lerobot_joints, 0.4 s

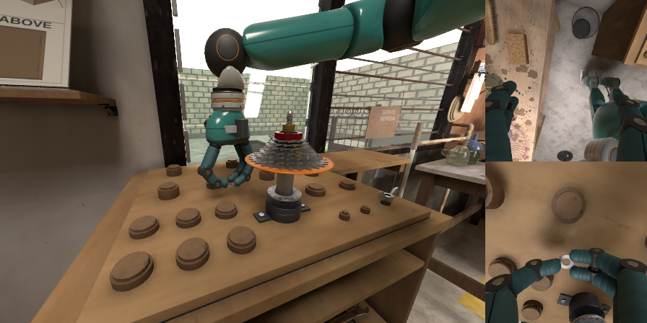R joints 104 68 -82 113 91 -79 145, 466 -181 39, 0 0 -100, 22 -98 0, 9, tips 0 -15 130, 12 12 131, -12 11 131. L joints 59 137 -7 111 -39 102 -64, 301 367 361, 0 0 -100, 0 -100 0, 126, tips 0 75 145, 12 -74 147, -12 -74 147. Torso joints 405. Base. Head -30 16. Camera 180 -47 180, 83 -48 -27, -50 -87 0
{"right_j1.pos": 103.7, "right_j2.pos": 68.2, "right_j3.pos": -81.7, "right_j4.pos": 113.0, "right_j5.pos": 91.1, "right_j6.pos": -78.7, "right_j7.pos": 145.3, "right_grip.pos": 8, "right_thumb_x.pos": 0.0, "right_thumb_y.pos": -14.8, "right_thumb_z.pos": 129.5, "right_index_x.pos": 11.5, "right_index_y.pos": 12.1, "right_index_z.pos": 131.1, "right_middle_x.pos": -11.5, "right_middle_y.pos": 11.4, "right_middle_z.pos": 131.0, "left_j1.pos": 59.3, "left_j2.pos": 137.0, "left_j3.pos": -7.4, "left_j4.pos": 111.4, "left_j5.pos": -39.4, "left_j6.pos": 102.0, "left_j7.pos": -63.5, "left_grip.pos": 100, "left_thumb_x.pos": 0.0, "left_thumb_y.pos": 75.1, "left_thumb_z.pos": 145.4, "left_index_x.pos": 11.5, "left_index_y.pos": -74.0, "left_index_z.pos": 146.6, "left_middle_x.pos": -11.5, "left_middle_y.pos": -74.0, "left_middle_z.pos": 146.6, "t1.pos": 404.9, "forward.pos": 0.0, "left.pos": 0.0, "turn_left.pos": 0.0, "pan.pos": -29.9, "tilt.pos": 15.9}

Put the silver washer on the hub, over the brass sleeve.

{"right_j1.pos": 109.3, "right_j2.pos": 72.9, "right_j3.pos": -76.4, "right_j4.pos": 116.3, "right_j5.pos": 98.4, "right_j6.pos": -85.7, "right_j7.pos": 128.4, "right_grip.pos": 0, "right_thumb_x.pos": 0.0, "right_thumb_y.pos": -11.1, "right_thumb_z.pos": 127.6, "right_index_x.pos": 11.5, "right_index_y.pos": 9.0, "right_index_z.pos": 129.7, "right_middle_x.pos": -11.5, "right_middle_y.pos": 8.4, "right_middle_z.pos": 129.7, "left_j1.pos": 59.3, "left_j2.pos": 137.0, "left_j3.pos": -7.4, "left_j4.pos": 111.4, "left_j5.pos": -39.3, "left_j6.pos": 102.0, "left_j7.pos": -63.5, "left_grip.pos": 100, "left_thumb_x.pos": 0.0, "left_thumb_y.pos": 75.1, "left_thumb_z.pos": 145.4, "left_index_x.pos": 11.5, "left_index_y.pos": -74.0, "left_index_z.pos": 146.6, "left_middle_x.pos": -11.5, "left_middle_y.pos": -74.0, "left_middle_z.pos": 146.6, "t1.pos": 405.0, "forward.pos": -0.1, "left.pos": 0.0, "turn_left.pos": 0.0, "pan.pos": -29.9, "tilt.pos": 15.9}
